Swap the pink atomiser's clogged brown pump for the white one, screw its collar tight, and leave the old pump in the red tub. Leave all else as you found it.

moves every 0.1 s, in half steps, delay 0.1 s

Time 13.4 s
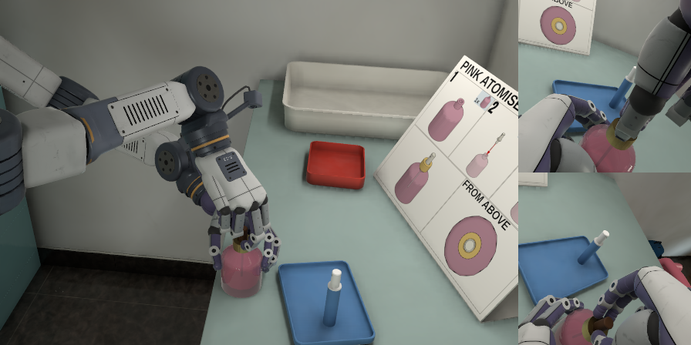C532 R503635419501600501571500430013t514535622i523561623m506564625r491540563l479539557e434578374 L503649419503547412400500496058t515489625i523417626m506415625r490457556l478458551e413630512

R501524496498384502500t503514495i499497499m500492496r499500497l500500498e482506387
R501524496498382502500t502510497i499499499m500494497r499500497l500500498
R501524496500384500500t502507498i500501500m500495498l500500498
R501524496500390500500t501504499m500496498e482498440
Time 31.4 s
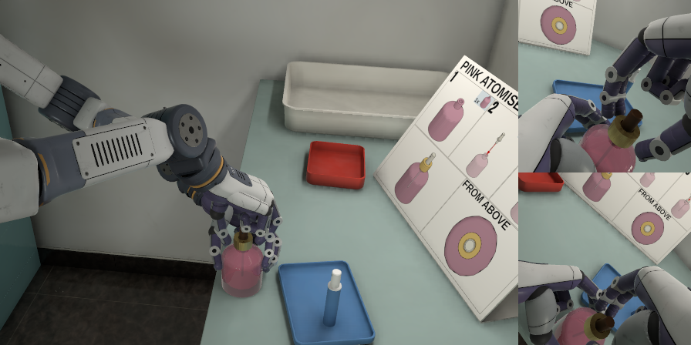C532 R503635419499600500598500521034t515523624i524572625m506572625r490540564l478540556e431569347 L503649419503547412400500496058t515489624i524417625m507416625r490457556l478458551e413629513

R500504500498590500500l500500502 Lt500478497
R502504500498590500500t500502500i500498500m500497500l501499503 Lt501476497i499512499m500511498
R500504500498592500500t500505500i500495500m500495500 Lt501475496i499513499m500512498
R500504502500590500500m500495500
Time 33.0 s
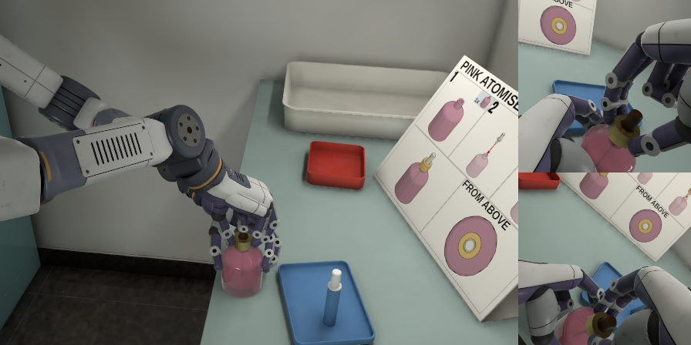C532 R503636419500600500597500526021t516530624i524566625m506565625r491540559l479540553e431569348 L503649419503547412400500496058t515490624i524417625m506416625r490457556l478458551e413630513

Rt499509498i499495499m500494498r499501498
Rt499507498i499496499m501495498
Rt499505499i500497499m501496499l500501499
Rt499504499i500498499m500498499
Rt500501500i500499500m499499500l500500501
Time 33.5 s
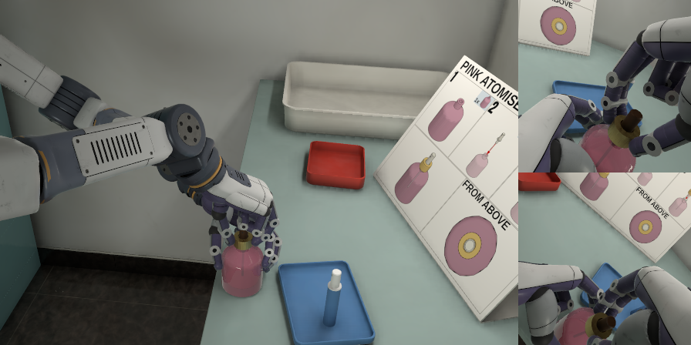C532 R503636419500600500597500526022t515529624i524566626m506566626r490541557l479541552e431569347 L503649419503547412400500496058t515490624i524417625m506416625r490457556l478458551e413630513

Rt500499500i500502500m499501500l500499501
Rt501497500i500504500m500503500
Rt501494500i500506500m500506499r500499501
Ri500504500r500499504l501499502
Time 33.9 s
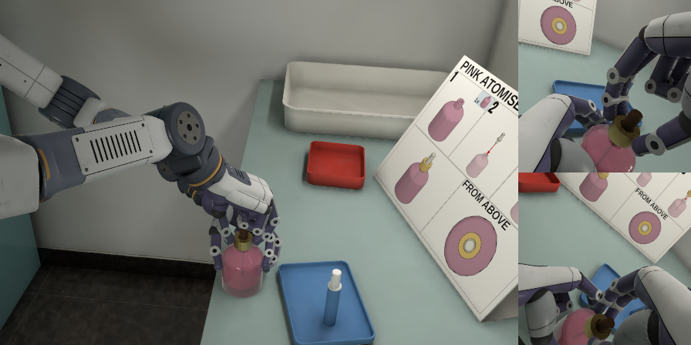C532 R503635419500600500597500526026t515527624i524568625m506568626r490541557l478540552e431569347 L503649419503547412400500496058t515489624i524417625m506416625r490457556l478458551e413629513

Rm500503499l501498503
Rt500499500r500500506l501499505
R500502498500512500500r500501504
R500504500500550502500m501500500r500501503
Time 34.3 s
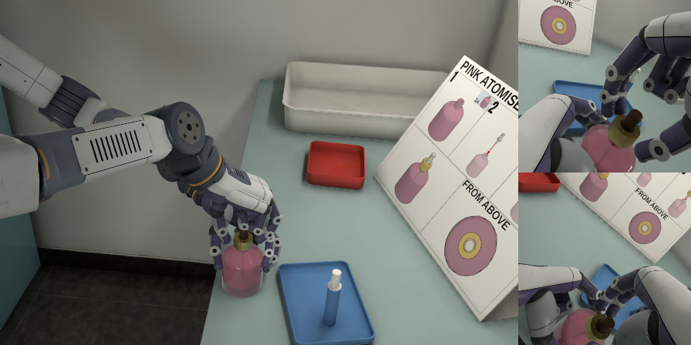C532 R503635420500600500597500526035t515522624i524572625m506572625r490540561l479539555e431569347 L503649419503547412400500496058t515489624i524417625m506416625r490457556l478458551e413629513

R500504502500586502500r500500502l500500502
R502504502498608500500r500500502
R502504500498614500500t500505500i500495500m500496500l500500502
R502504500498614500500
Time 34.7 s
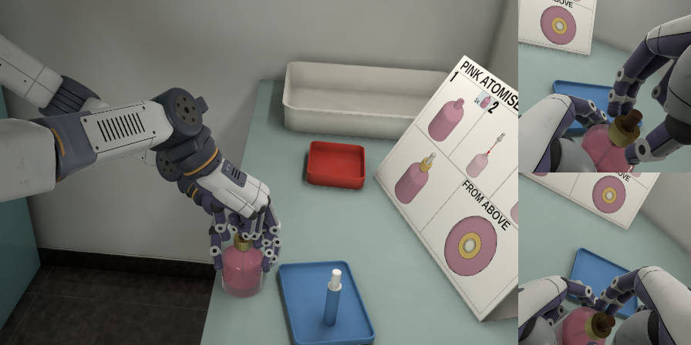C532 R503636419499600501597501477035t515522624i524572625m507572625r490540565l478539559e433569357 L503649419503547412400500496058t515489624i524417625m506416625r490457556l478458551e413629513

R500504500498604500500t500505500i500495500m500496500e503542606
R498504502498564500500t499504500i500496500m500496500
R496506499498516500500t500506498i499497499l500500499e498532514
R500502498498462500500t502520494i498489497m499491497r500500498l501501498
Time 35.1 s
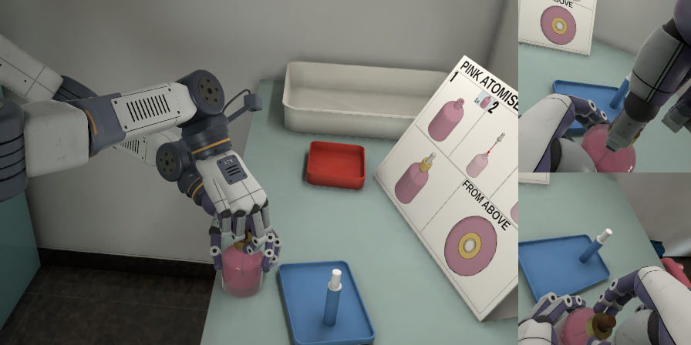C532 R503636420500600501563500422025t515527625i524567626m506568625r490540566l478539560e434574375 L503649419503547412400500496058t515490624i524417625m506416625r490457556l478458551e413629513

R500502498500424502500t503527490i498486496m499488495r500500497l501500497e496504418
R500500498500404500500i498486495l501501497
R500500498500400500500t502528489i498484495m500488495r500500497
R500500498500400500500i498485495r500500497l501500498
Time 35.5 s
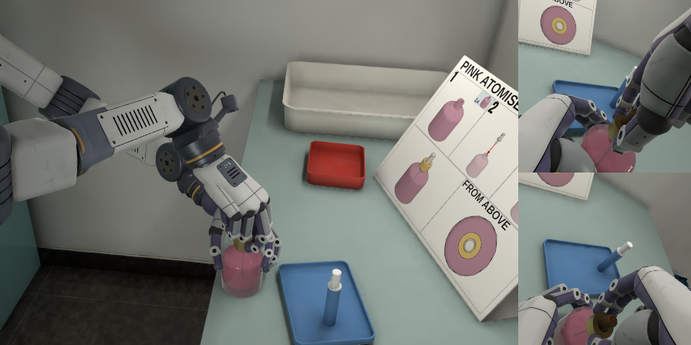C532 R503637420500600500589500454020t516530624i524565625m506565624r490540563l479539557e434576363 L503649419503547412400500496058t515489624i524417625m506416625r490457556l478458551e413630513

R500500500502400500500t501524491i498487496m500490496l500500498
R500500500502400500500t501521493i498489497m500491497r500500497l500500498
R500498500502408500500t500517495i498490498m500493498l500500498
R502494500502442498500t500515496i499491498m500494498r500501497l500501498
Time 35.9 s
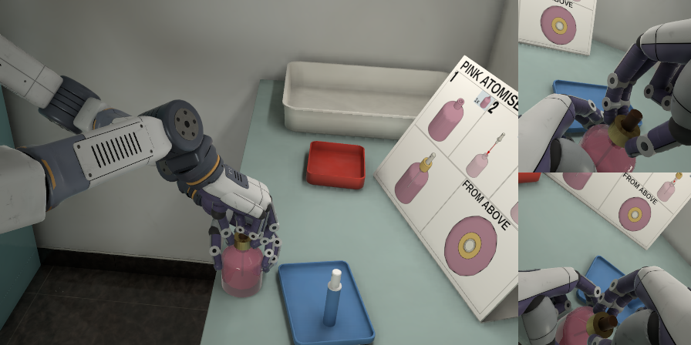C532 R503636419500600499598501521020t515530624i524565625m506565625r490540560l479540554e431575348 L503649419503547412400500496058t515490624i524417625m506416625r490457556l478458551e413630513

R502492500502476498500t500512497i499492498m500494498l500501498
R500492500t500508498i499495499m500497499r500501498l500501498
Rt500507498r500501498
Rt500505499i499496499m501498499l500501499
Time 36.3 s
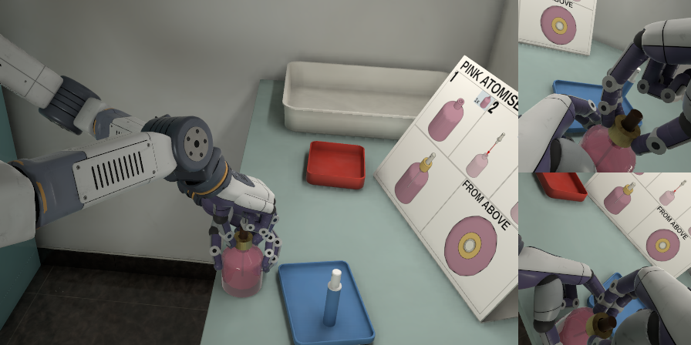C532 R503636419500600500589500546021t515529624i524565626m506566625r490541557l478541552e429575344 L503649419503547412400500496058t515490624i524417625m506416625r490457556l478458551e413630513

Rt499503499i500497499m501498499r500501500l500500501
Rt499502499m500499499r500500501
Rt500502500i500499500m500499500
R500498500t501501500i500501500m499500500r500500499l500500499
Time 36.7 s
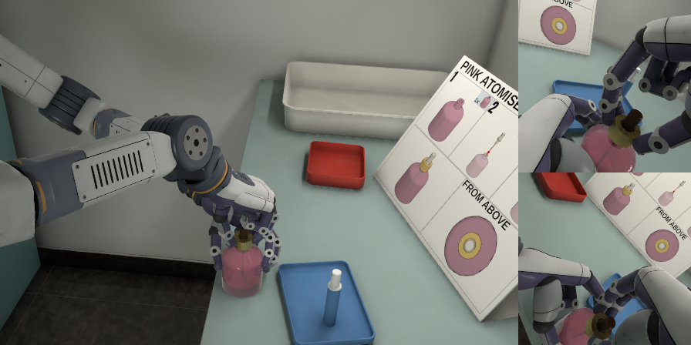C532 R503635419500600500589500546023t514528624i524566626m507567625r490542557l478541552e429575344 L503649419503547412400500496058t515490624i524417625m506416625r490457556l478458551e413630513

Rt501498500i499503500m500502500r500500499
Rt500496500i499505500m500504500
Rt500494500i500506500m500506500r500499502l500500501
Ri500504500m500503500r500497503l501498503
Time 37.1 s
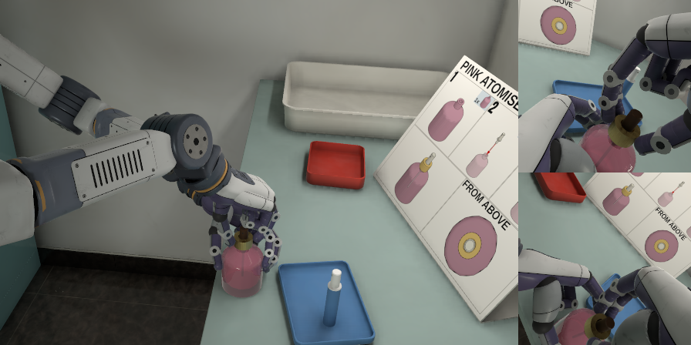C532 R503635419501600500589499546027t515526624i523568626m506569625r490542556l478541551e429575344 L503649419503547412400500496058t515489624i524417625m506416625r490457556l478458551e413630513

Rr500499506l501498505
Rt500499500l501499503
R500502500500524502500i500499500r500500503l500500502
R500502500500562502500r500500502l500500502
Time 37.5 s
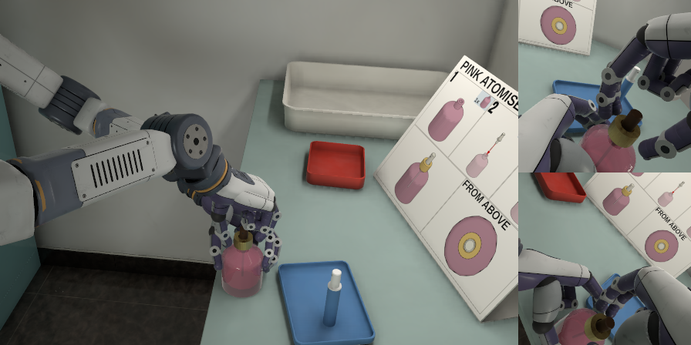C532 R503635419500600500589500546035t515522625i524572626m506572625r490540562l479539555e429575344 L503649419503547412400500496058t515489624i524417625m506416625r490457556l478458551e413630513

R500502502500590500500r500500502
R502504502498608500500r500500502e517504566
R502504500498616500500r500500502l500500502
R502504500498620500500
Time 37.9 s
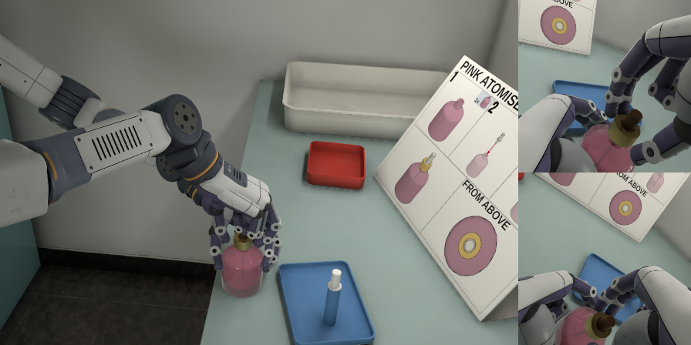C532 R503636419500600501600500493035t515522625i524571626m506572625r490540564l478539557e432574352 L503649419503547412400500496058t515489624i524417625m506416625r490457556l478458551e413630513

R500504500498618500500t500506500i500493500m500495500r500500502l501500502
R500504500498614500500
R500504500498604500500m500495500
R498502500498566502500t500504499i500497499m500498499
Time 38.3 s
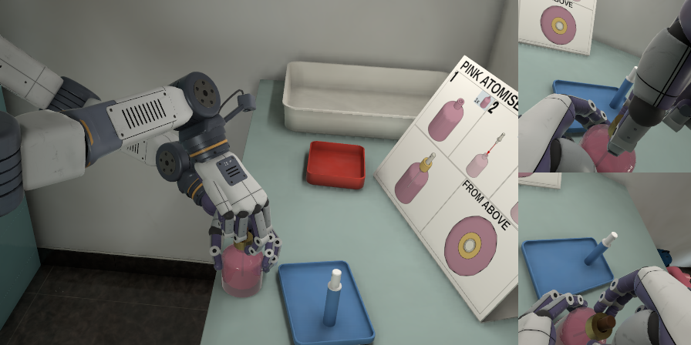C532 R503636419500600501564500423027t515525625i524567626m506568625r490540566l479539559e434577375 L503649419503547412400500496058t515489624i524417625m506416625r490457556l478458551e413630513

R498502500498522502500t502514497i499493498m500494498r500501498l500500498
R498502498500466500500t502521493i498488496m500491496r500500497
R500500498500422500500t502517495i498490497m500493497l501500497
R498500498500396500500t501515496i499489497m500493498r500500497l501500497e503488379
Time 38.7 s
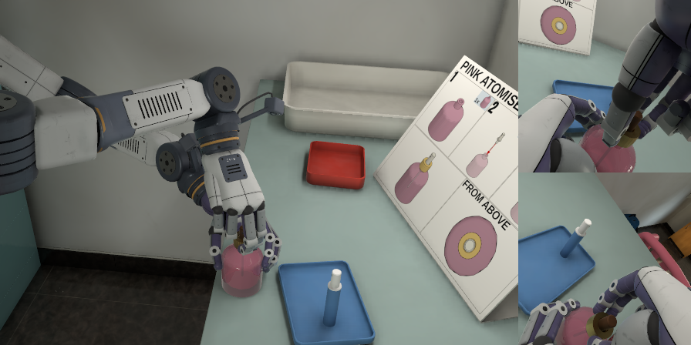C532 R503637420500600500547500412021t515529624i524565626m506565625r491540565l479539558e434577382 L503649419503547412400500496058t515489624i524417625m506416625r490457556l478458551e413630513

R500500498500386500500t501516495r500500497
R500500500500382500500t501517495m500493498l500500498
R498500500500380500500t501516495i498491497r499500497l500500498
R498500500502386500500t500513496i498492498m500495498l500500498
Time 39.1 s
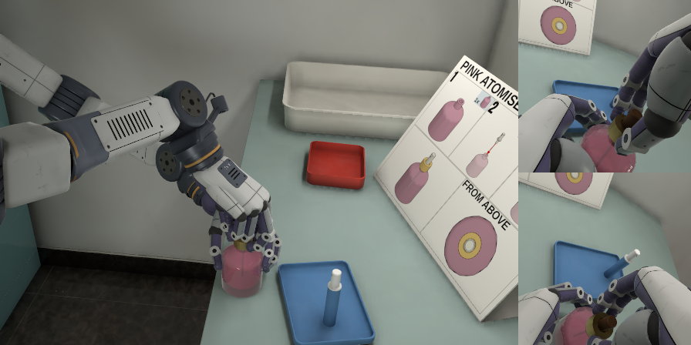C532 R503636419500600499595500468021t515529624i525564625m506565625r491540562l480539555e433575359 L503649419503547412400500496058t515489624i524417625m506416625r490457556l478458551e413629513

R500500500502392500500t500510497i498493498m500496498r500500497l500501498e481490434
R500498500502412500500t500508498i499494499m500497499r500501497l500501498e491474462
R502492500502450498500t501508498i499493498m500496499e497468483 Le500504500
R502490500t502510498i499492498m500495499l500501499e499474494
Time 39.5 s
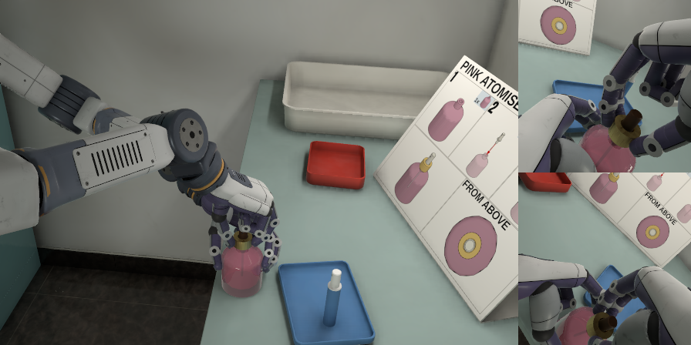C532 R503636419500600499592501539021t514529624i524565626m506566625r490540558l479540553e430572346 L503649419503547412400500496058t515489624i524417625m506416625r490457556l478458551e413630513

Rt502508498i499493498m500496499r500501499l500501499e500488500
Rt501506499i499495499m500498499r500502499
hold
R500500500t501506499i499496499r499501500l500500501
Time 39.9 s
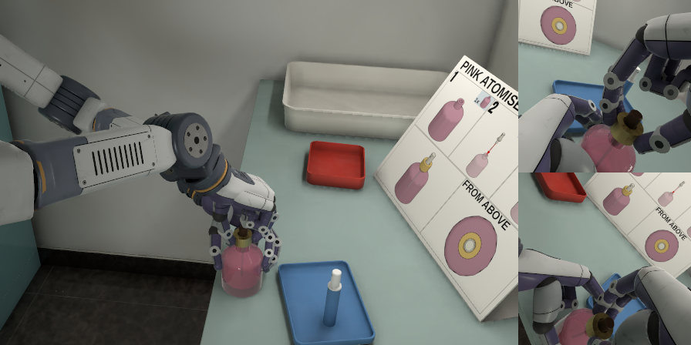C532 R503635419500600500589500545022t515528624i524564626m506565625r490541557l478541551e430569345 L503649419503547412400500496058t515489624i524417625m506416625r490457556l478458551e413629513

R500498500t501505499m500499500r499500501
R500488500r500500502l500500502
R500476500
R500458500l501499501
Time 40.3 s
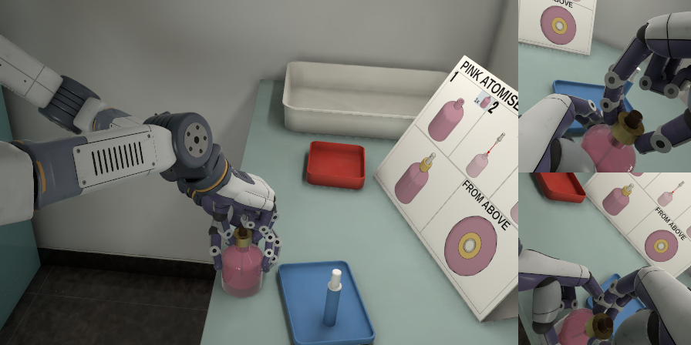C532 R503634419500600500589500545022t515528624i524564626m506566625r490542557l478541552e430568345 L503649419503547412400500496058t515489624i524417625m506416625r490457556l478458551e413629513

R500448498r500500501 L500502500t501482498i498510499m501509498
R500454480l501499501 Lt500493500i499504500m500503500
R496470455 Lt500501500i500499500m500499500
R493486424500500502500 Lt500503500i500497500m499497500
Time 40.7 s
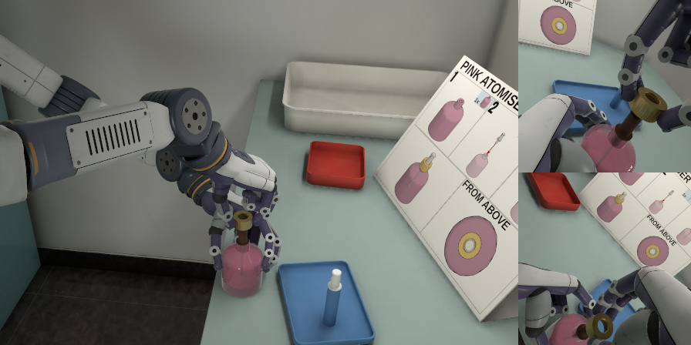C532 R503626418501600500589499545022t515528624i524564626m506566625r490542559l479540554e429564343 L503649419503547412400500496059t515490624i524417625m507415625r490457556l478458551e413629513

R491498403t501504499r500499501 Lt500501500i500499500m500499500
R492506397 Lt500502500i500498500m500498500
R491508405 Lt500506500i500495500m500495500r500501501l500500501
R493506428t501506499 Lt500507500i500493500m500494500r500502503l501502503
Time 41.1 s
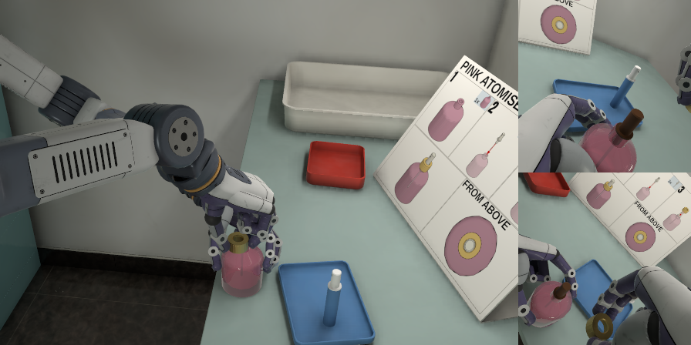C532 R501624401500600500589500545023t515527624i524564626m506565625r490541560l479540554e423564330 L503649419503547412400500496063t516492624i524415625m506413625r490457556l478458551e413629513

R494504454t501507499r500501499 L500498500m500496500r500504505l500501503
R498502479t501508498m500498499l500501499 L500488500r500502506l501502505
Rr499501498 L500476500l500501503
Rt500506499 L500458500r500501503
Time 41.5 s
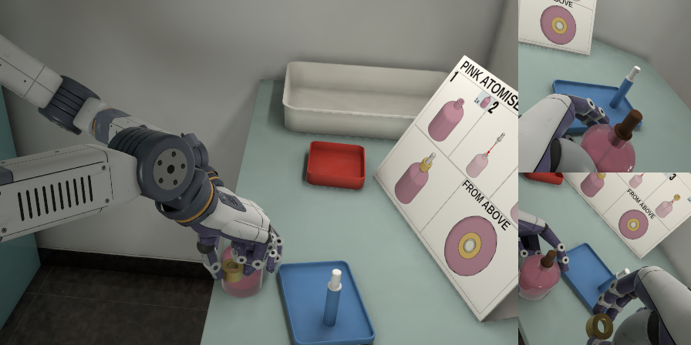C532 R500625390500600500589500545022t515528624i524564626m506565625r490542559l479540554e418564323 L503648419503547412400500496076t515499624i524408625m506408625r490460561l478460554e413629513

Ri499495499 L500448500t500495500i500505500m500505500r500500504l500501504
Rt500507498l500500499 L500452502t500488500i500512500m500512500
Rr500500499 L501464504502500500500i500512500m500512500
Rt501506499 L501474504t499489500i500512500m500512500
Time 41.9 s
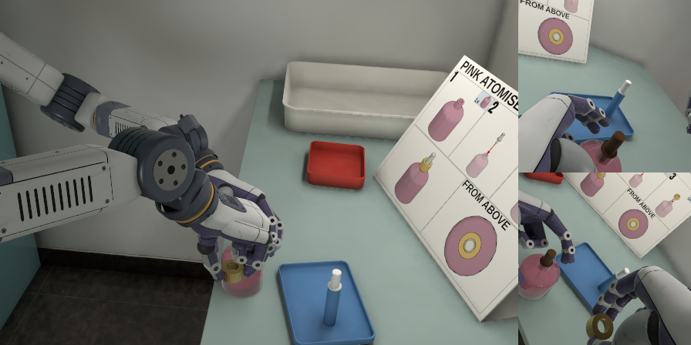C532 R500625390500600500589500545022t514528624i524564626m506565625r490542558l478541553e418564323 L503640419503547412400500496067t516495625i524413625m506413625r490460566l478461559e414628513

L501478506504500499500t499490500i500512500m500512500
Rt501507498 L499482506t500490500i500512500m500512500
L499484506504500501500t500491500i500505500m500505500
Rt501506499m500499500 L499490504t500499500
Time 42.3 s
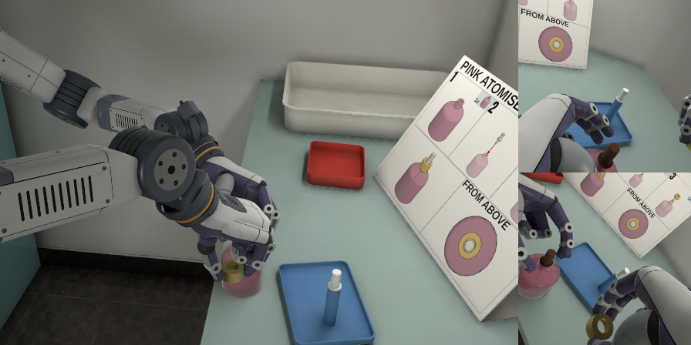C532 R500625390500600500589500545022t514528624i524564626m506565625r490542558l478541552e418564323 L503635420504549413400501496038t515482625i524428625m506428625r490460566l478461560e415627514

Rt501507499m500498500 Lt501492498i499505499m500505499r500500499l501499499
Rt502509498i499494498m500497499 Lt500497500i500502500m500502500r500499500l501500500
Rr500501499 Lt501487497i499506498m500506498r500500499l501500499
Rt501507498i499495498m500498499 Lt499500501i500499501m500499501r500500501l500500501
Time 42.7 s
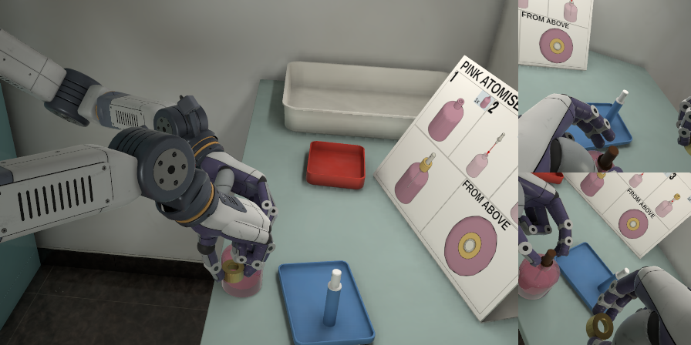C532 R500625390500600500589500545022t515528624i524564626m506565625r490542558l478541552e418564323 L503634421503550414400500496026t516474624i523433625m506433625r490460566l479461559e415626515

Rt501505499i499496499m500499500 Lt500498500i500501500m500502500r500500499l500500499
Rt501507499i499495499r500500501 L502500498t500502501i500498501m500499501r500500501l500499500
Rt501509498i499494498m500497499 Lt500494499i500503499m500504499r500500498l500500498
Rr500500499l500501499 Lt500497500i500504500m500504500r500500501l500500501
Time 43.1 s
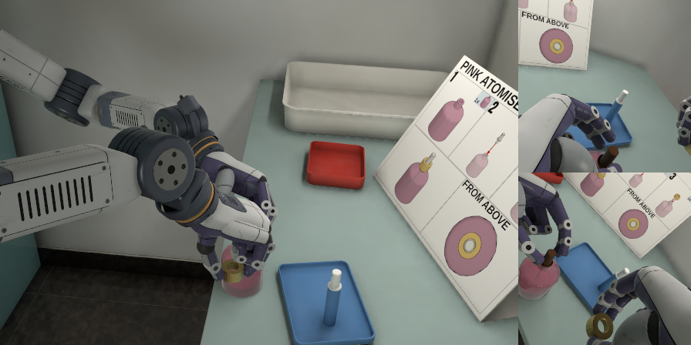C532 R500625390500600500589500545022t515528624i524565626m506566625r490543557l478541552e418564323 L503634421503550414400500496023t515472624i523434625m506434625r490460566l479461559e415626515

Rt501508498i499494498m500497499 Lt500497500
Rt501507498i499495499m500498499 Lt500499501i500503501m500503501r500500501l500500501
Lt500498501i500504501m500504501
Rt501508498 Lt500497500i500505500m500504500
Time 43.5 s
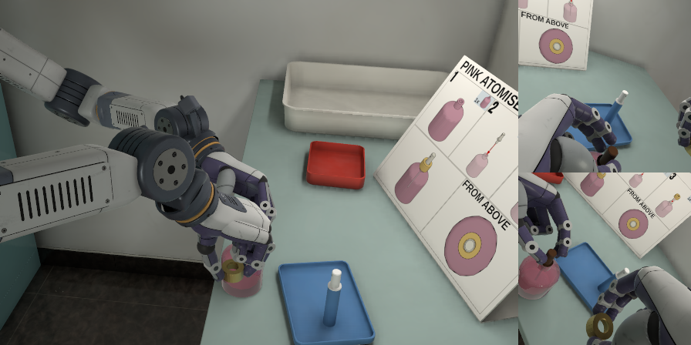C532 R500625390500600500589500545022t515528624i524564625m506565625r490543556l478542551e418564323 L503634421503550414400500496015t515468624i523437625m506438625r490460566l479461560e415626515

Rt501509498i498494498m500497499 Lt500496500i500506500m500505500
Rt501510498i498493498 Lt500495500i500507500
Lt500499499i500502499m500501499
Rt501511497 Lt500492497i499503498m500503498r500500499l501500499
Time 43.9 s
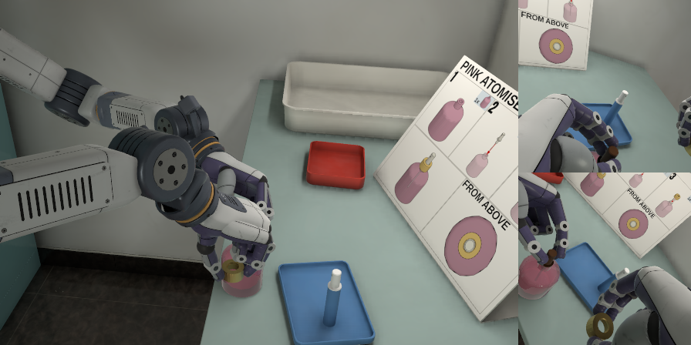C532 R500625390500600500589500545022t515528624i524564625m506565625r490543556l478542551e418564323 L503634421503550413400500496010t515467625i524442626m506442626r490460566l478461560e415626515

Lt501485495i499505497m500506497r500500497l501500497
Rt501510497 Lt502482493i499507497m500508496
L500494500t502483494i499508497r500500497
L500482500r500500497l501500497
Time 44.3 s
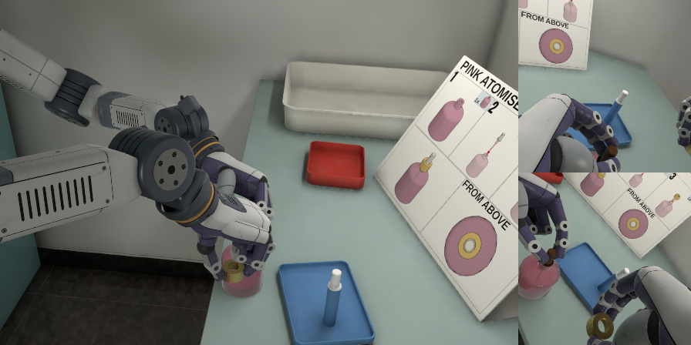C532 R500625390500600500589500545022t515528624i524564625m506565625r490543556l478542551e418564323 L503634421503550414400500496007t515465624i524443625m507442625r490460564l479461557e415626515

Rt501511498m500496499 L500462500
Rt501512497i499492498 L500440500i498508497m499508497r500500497
L500424500r500500497l500500498
Rt501511497 L500416500
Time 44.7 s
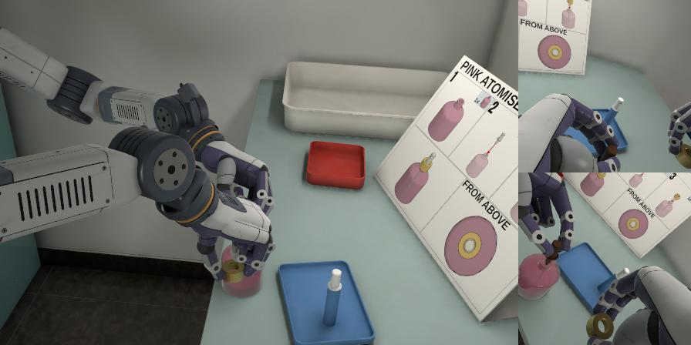C532 R500625390500600500589500545022t515528624i524564625m506565625r490543556l478542551e418564323 L503627421503550413400500496007t516465624i524443625m507442625r490460561l480461555e417624515

Rt501510498i499493498 L506432509506502499500r500499497l500499498
Rt501509498m500497499 L519460532519506495500e528452523
Rt501508498i499494498 L531492552530510493500
Rt501507498m500498499 L537510564534510492500r499499499l500499499
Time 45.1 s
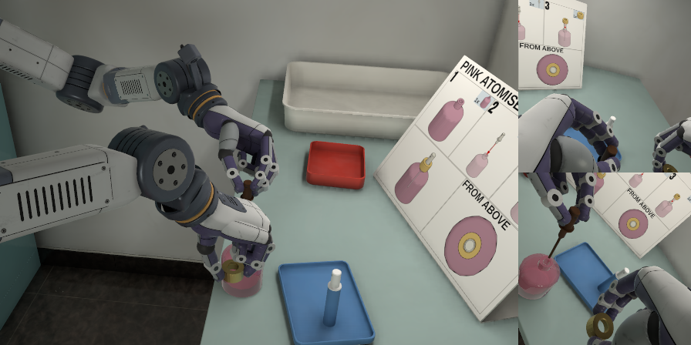C532 R500625390500600500589500545022t515528624i524564625m506565625r490543556l478542551e418564323 L505614423503555416400501498007t516465624i524443625m507442625r490460558l479460552e422618517

R500500500i499495499 L539518566536510492500
L539520566538510491500
Rt501510498i499494499m500497499 L539518566538510491500r500499499l500499499
Rt501511498i499493498m500496499 L537520566540510491500
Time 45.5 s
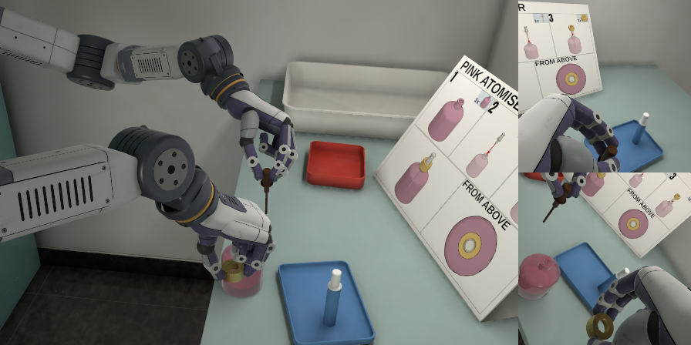C532 R500625390500600500589500545022t515528624i524564626m506565625r490543556l478542551e418565323 L513617437501574432400507506007t516465624i524443625m507442625r490459557l479459552e426609522

L537520566540510491500
Rt501509498m500497499 L537520564538510491500
Rt501508498i499495498m500498499 L539522564538510493500
Rt501506499i499496499 L539522564538510493500
